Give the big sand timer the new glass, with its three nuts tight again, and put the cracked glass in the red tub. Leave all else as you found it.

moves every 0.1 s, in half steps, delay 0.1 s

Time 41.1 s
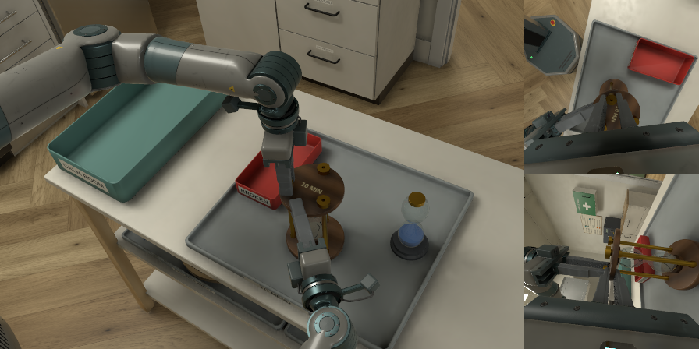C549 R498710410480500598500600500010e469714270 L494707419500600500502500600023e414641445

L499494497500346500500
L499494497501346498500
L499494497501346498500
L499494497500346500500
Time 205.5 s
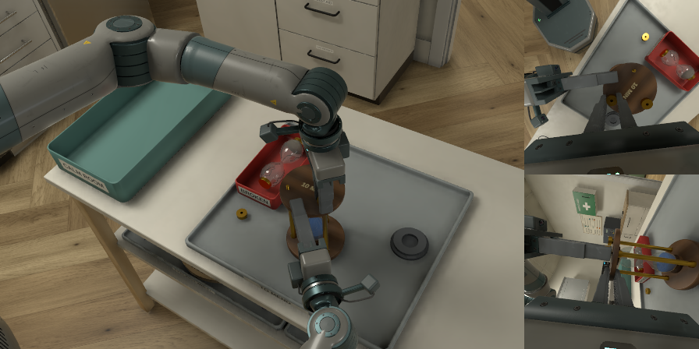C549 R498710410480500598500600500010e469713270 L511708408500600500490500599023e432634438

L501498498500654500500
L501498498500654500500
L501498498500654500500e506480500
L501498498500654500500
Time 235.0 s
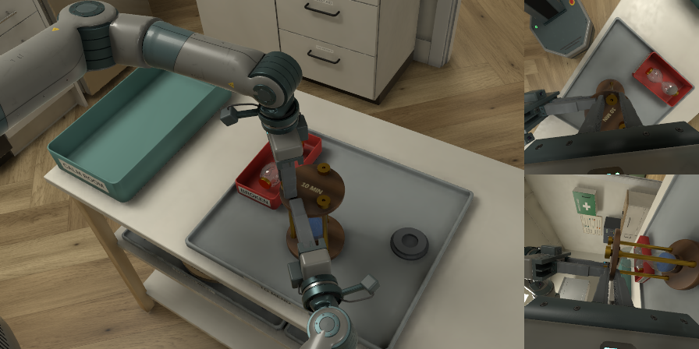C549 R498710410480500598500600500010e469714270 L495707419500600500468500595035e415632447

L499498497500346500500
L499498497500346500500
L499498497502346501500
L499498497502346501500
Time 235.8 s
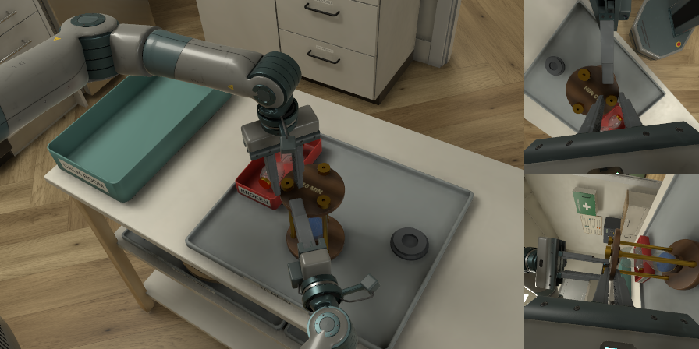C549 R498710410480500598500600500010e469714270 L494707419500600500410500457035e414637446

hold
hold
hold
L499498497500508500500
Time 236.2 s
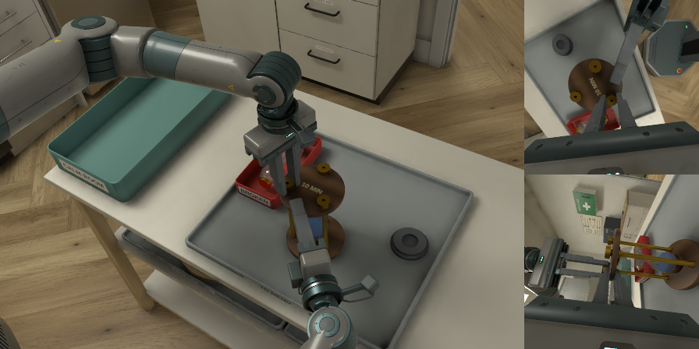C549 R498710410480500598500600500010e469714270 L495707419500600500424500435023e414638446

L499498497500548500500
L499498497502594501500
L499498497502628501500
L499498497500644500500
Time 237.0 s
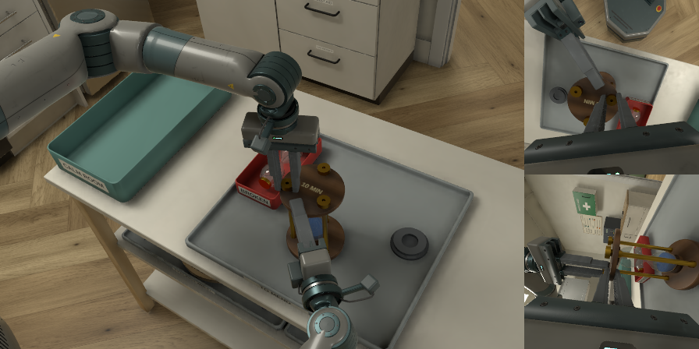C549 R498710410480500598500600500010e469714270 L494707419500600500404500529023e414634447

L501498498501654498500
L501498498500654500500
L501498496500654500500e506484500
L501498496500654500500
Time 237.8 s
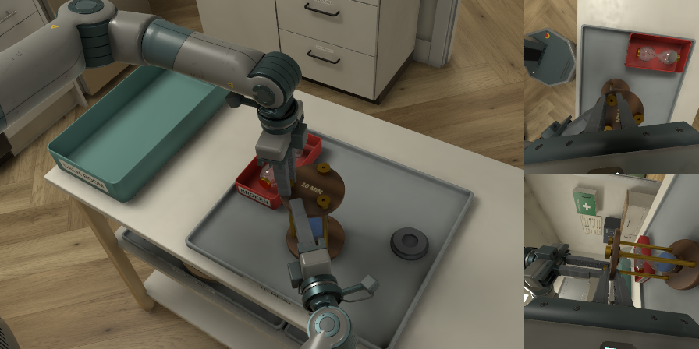C549 R498710410480500598500600500010e469713270 L494708419500600500541500591023e415630447

L501498496500654500500
L501498496500654500500
L500498496500654500500
L500498496500654500500
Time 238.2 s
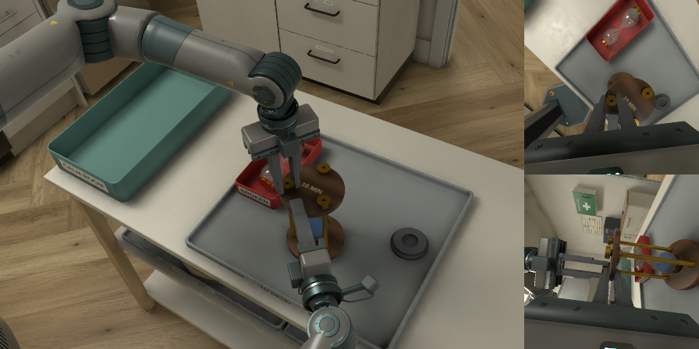C549 R498710410480500598500600500010e469714270 L494708419500600500595500530023e416627447

L500498496500654500500
L500498496500654500500
L500498496500654500500e507488498
L500498496500654500500
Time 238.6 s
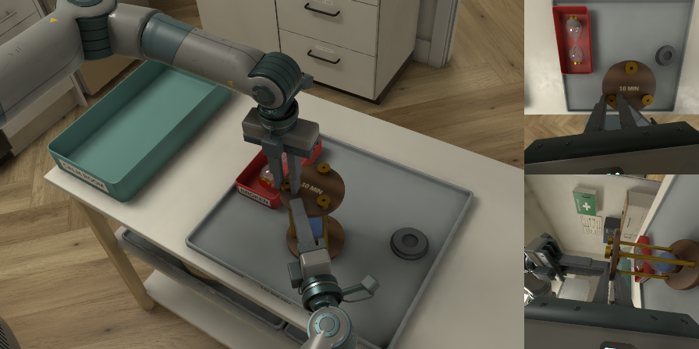C549 R498710410480500598500600500010e469714270 L495708419500600500586500449023e416626448

L500498496500654500500
L500498496500646500500
L500498496500606500500
L500498496500562500500
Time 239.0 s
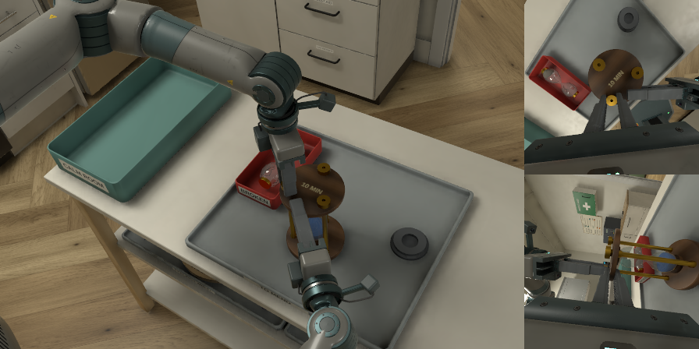C549 R498710410480500598500600500010e469713270 L495708419500600500519500402023e416624448

hold
hold
hold
hold
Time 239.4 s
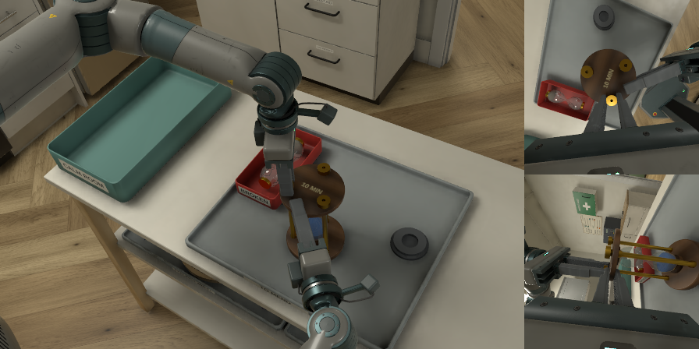C549 R498710410480500598500600500010e469713270 L495708419500600500492500400023e416624448

L499498497500500500512
hold
L499498497500492500500
L499498497500452500500
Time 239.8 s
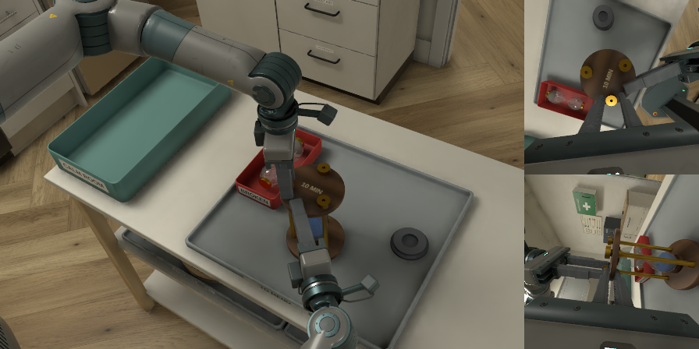C549 R498710410480500598500600500010e469713270 L495708419500600500492500400035e416624448

L499498497500408500500
L499498497500372500500e505504498
L499498497500356500500
L499498497500348500500
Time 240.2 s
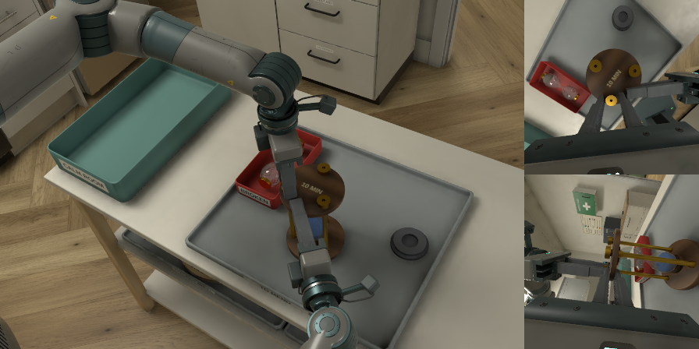C549 R498710410480500598500600500010e469713270 L495708419500600500530500405035e416624448

L499498497500346500500
L499498497500346500500
L501498498500346500500
L501496498500346500500
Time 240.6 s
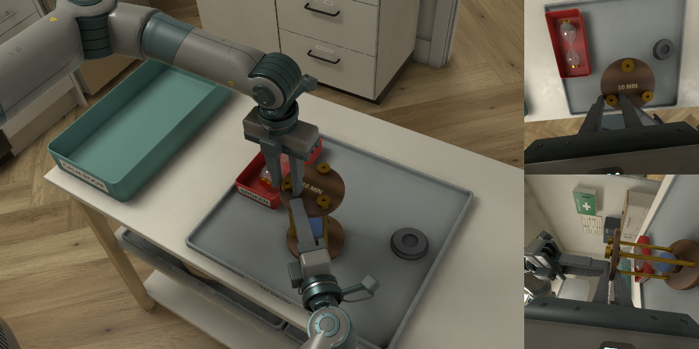C549 R498710410480500598500600500010e469714270 L494708419500600500591500459035e416626448

L499498497500346500500e503512497
L499498497500346500500
L499498497500346500500
L499498497500348500500
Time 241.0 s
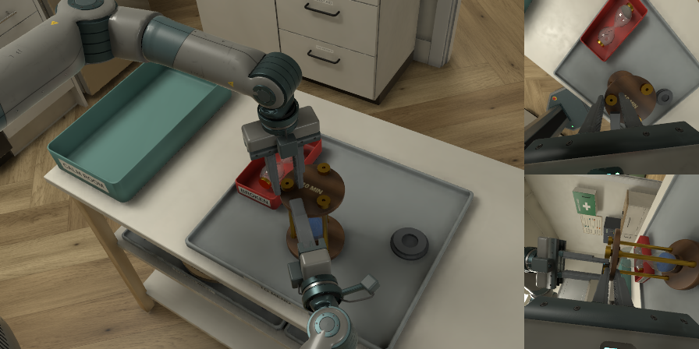C549 R498710410480500598500600500010e469714270 L495708419500600500591500541035e416628447

L499498497500348500500
L499498497500346500500e503510497
L499498497500346500500
L499496497500346500500
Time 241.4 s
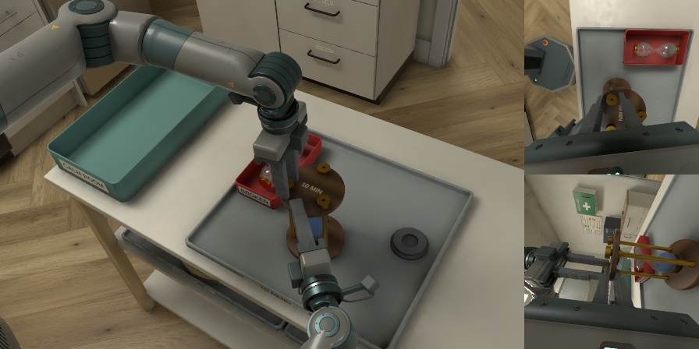C549 R498710410480500598500600500010e469714270 L495708419500600500531500595035e415630447

L499498497500346500500
L499498497502346501500
L499498497502346501500
L501496496500346500500
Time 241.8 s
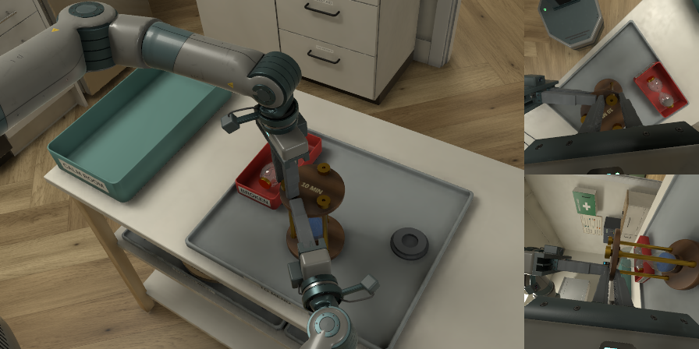C549 R498710410480500598500600500010e469714270 L494708419500600500449500586035e415632447

L499498497500346500500
L499498497500346500500e501514496
L499498497500346500500
L499498497500346500500
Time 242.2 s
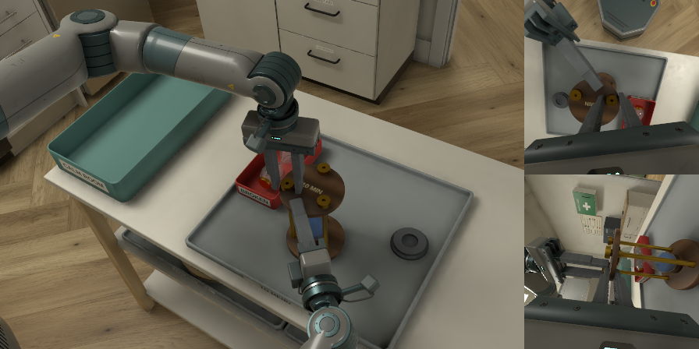C549 R498710410480500598500600500010e469714270 L495708419500600500402500518035e414635447

L500498496500354500500
L499498497502394501500
L501498498502440501481
L499498497
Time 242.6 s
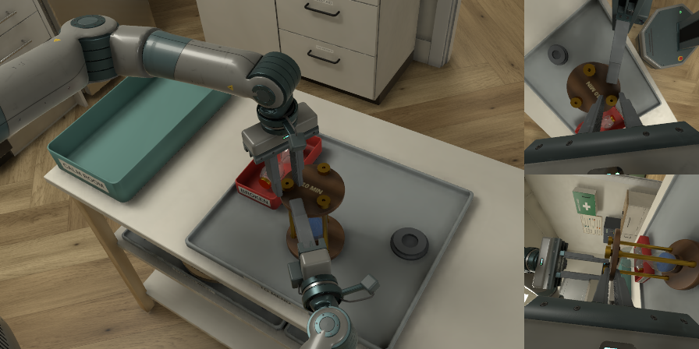C549 R498710410480500598500600500010e469714270 L495708419500600500417500444035e414637446

L500498496500492500500
hold
L500498496500508500500
L500498496500546500500
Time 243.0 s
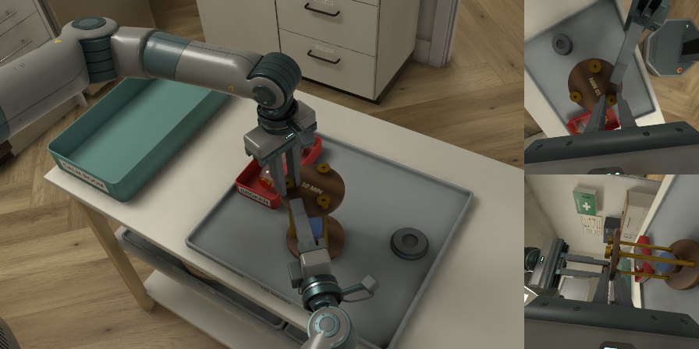C549 R498710410480500598500600500010e469714270 L494708419500600500424500435023e414638446

L500498496500592500500
L499498497500628500500
L499498497500646500500e505476504
L499498497500652500500
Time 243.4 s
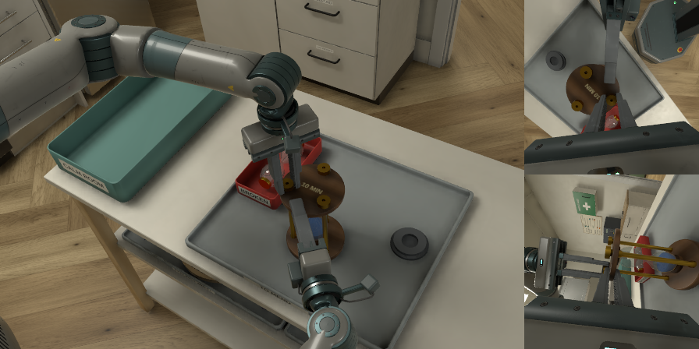C549 R498710410480500598500600500010e469714270 L494708419500600500405500468023e414637446

L499498497500652500500
L499498497500652500500
L501498496500654500500
L501498496500654500500
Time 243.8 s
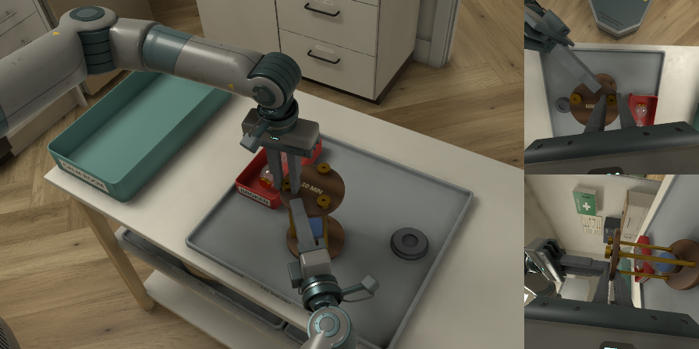C549 R498710410480500598500600500010e469714270 L494708419500600500413500549023e414633447

L501498496500654500500
L501498496500654500500
L501498496500654500500e506484500
L500498496500654500500
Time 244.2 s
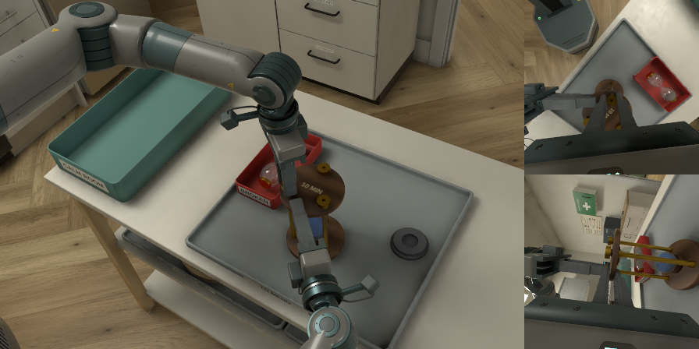C549 R498710410480500598500600500010e469714270 L494708419500600500478500598023e415631447

L500498496500654500500
L501498496500654500500
L500498496500654500500
L501498496500654500500
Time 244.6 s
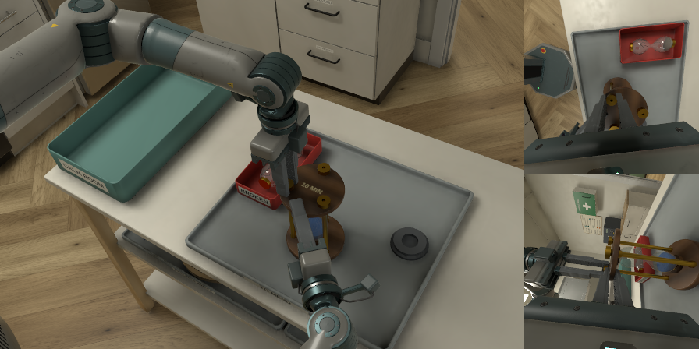C549 R498710410480500598500600500010e469714270 L494708419500600500559500581023e415629447

L500498496500654500500e506484500
L500498496500654500500
L500498496500654500500
L500498496500654500500
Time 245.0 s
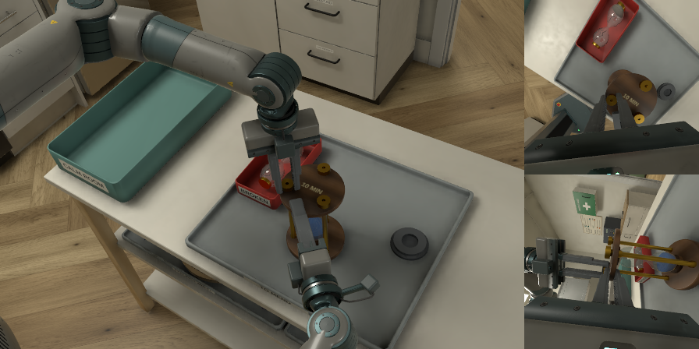C549 R498710410480500598500600500010e469714270 L494708419500600500600500510023e416627448

L500500496500654500500
L500498496500654500500
L500500496500654500500
L500500496500654500500e507486498
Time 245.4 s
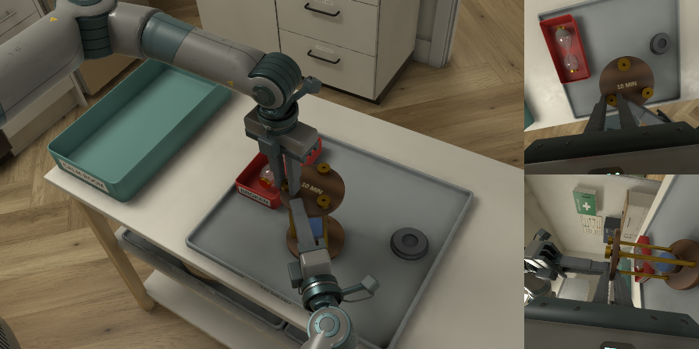C549 R498710410480500598500600500010e469714270 L494708419500600500573500432023e416625448

L500500496500646500500
L500498496500608500500
hold
L499498497500526500500
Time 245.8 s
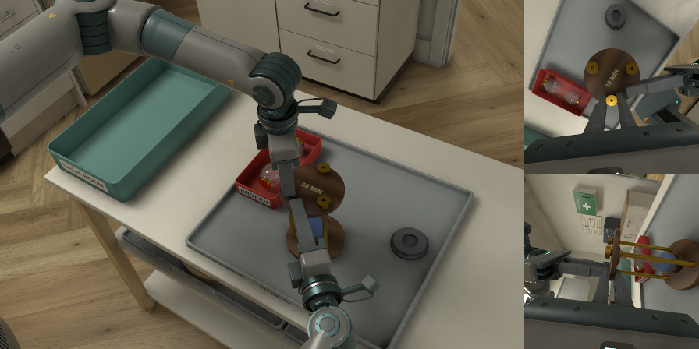C549 R498710410480500598500600500010e469714270 L494708419500600500504500400023e416623448

hold
hold
hold
L500498496500500500512
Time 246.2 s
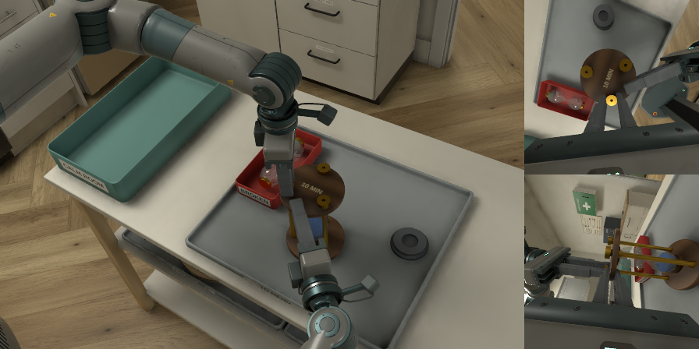C549 R498710410480500598500600500010e469714270 L494708419500600500492500400023e416623448

hold
hold
L501498498
L501498498500492500500
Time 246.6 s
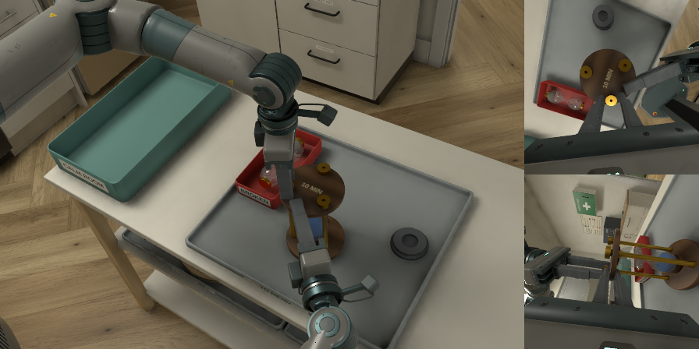C549 R498710410480500598500600500010e469714270 L495708419500600500492500400035e416623448

L501498498500454500500
L499498497500408500500
L499498497500372500500
L498498499500354500500
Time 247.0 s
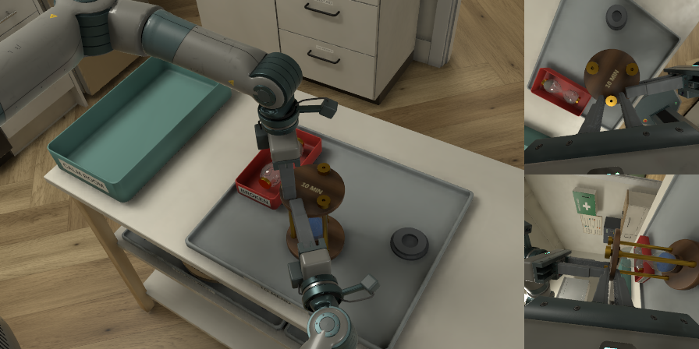C549 R498710410480500598500600500010e469714270 L495708419500600500521500402035e416623448

L499498497500348500500
L499498497500346500500
L499498497500346500500e503510497
L499498497500346500500
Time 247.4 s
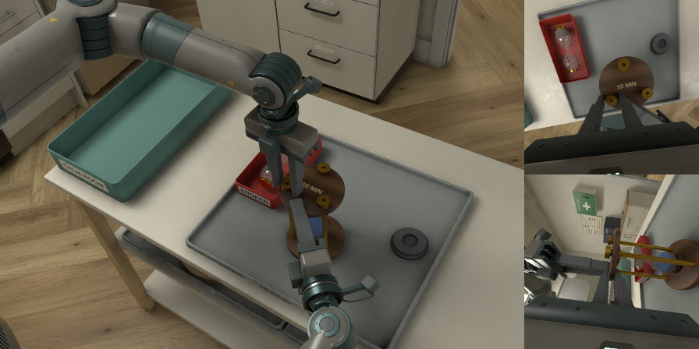C549 R498710410480500598500600500010e469714270 L495708419500600500586500449035e416626448

L499498497500348500500
L499498497500348500500
L499498497500346500500
L499498497500346500500e503512497
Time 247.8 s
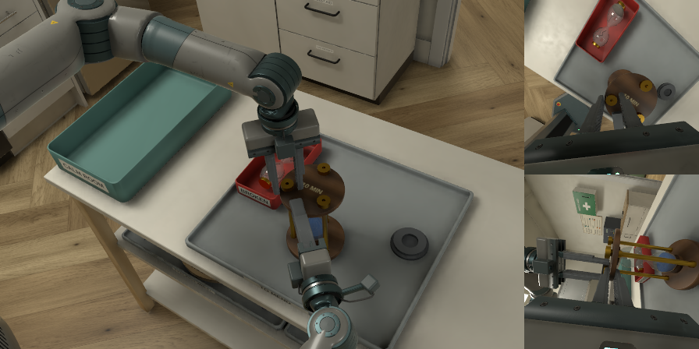C549 R498710410480500598500600500010e469713270 L495708419500600500595500530035e415627447

L499498497500346500500
L499498497500346500500
L499498497500346500500
L499498497500346500500
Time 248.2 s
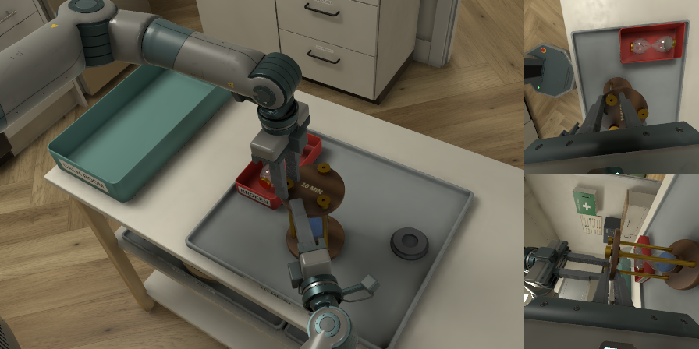C549 R498710410480500598500600500010e469713270 L495708419500600500540500592035e415629447

L499498497500346500500e503512497
L499498497500346500500
L499498497500346500500
L500498496500346500500
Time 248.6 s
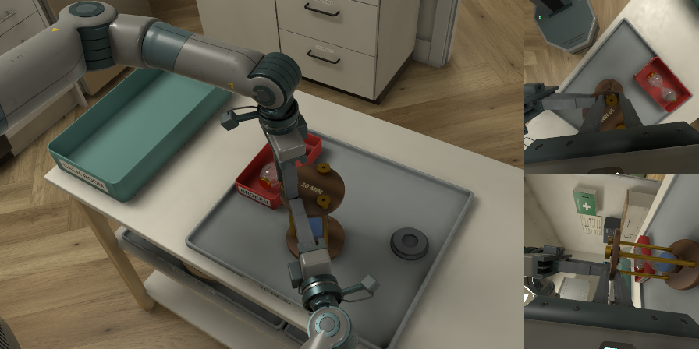C549 R498710410480500598500600500010e469714270 L495708419500600500458500591035e415631447

L500498496500346500500
L499498497502348501500
L499498497502348501500
L501498498500346500500e504514495
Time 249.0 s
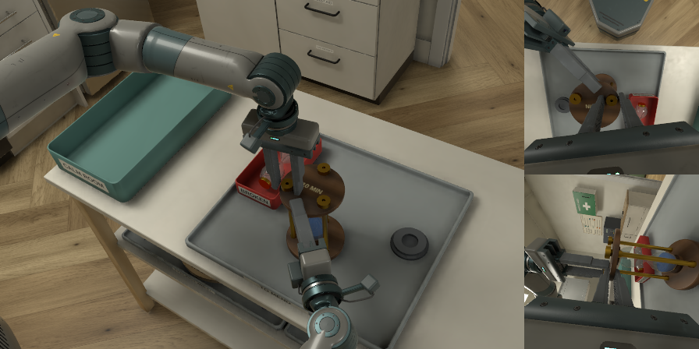C549 R498710410480500598500600500010e469714270 L494708419500600500404500529035e414634447

L500498496500346500500
L499498497500354500500
L499498497500394500500
L501496498500438500481
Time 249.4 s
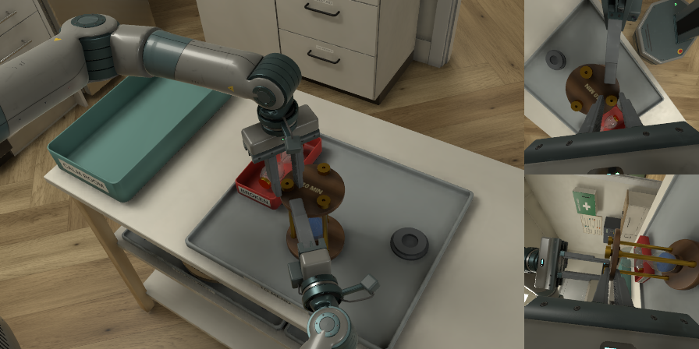C549 R498710410480500598500600500010e469714270 L494708419500600500414500450035e414637446

hold
L499498497
hold
L499498497500508500500
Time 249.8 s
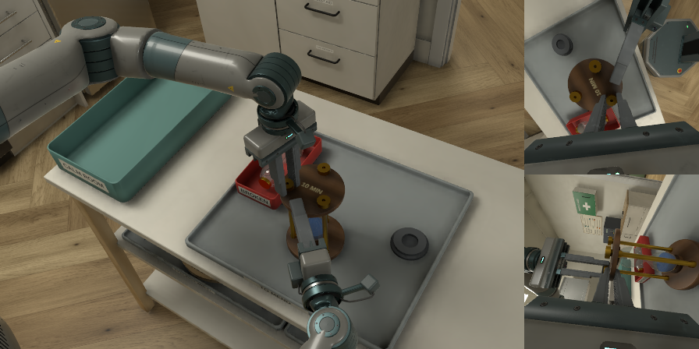C549 R498710410480500598500600500010e469714270 L495708419500600500424500435024e414638446

L499498497500548500500
L499498497500592500500
L499498497502628501500
L499498497502644501500
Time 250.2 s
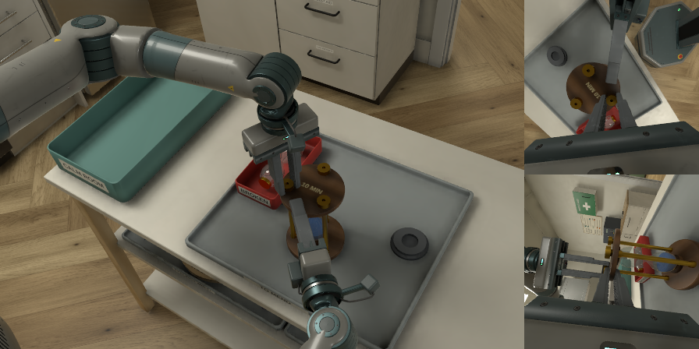C549 R498710410480500598500600500010e469714270 L495708419500600500409500459023e414637446

L499498497500652500500e506480502
L501498498500654500500
L501498498500654500500
L501498498500654500500
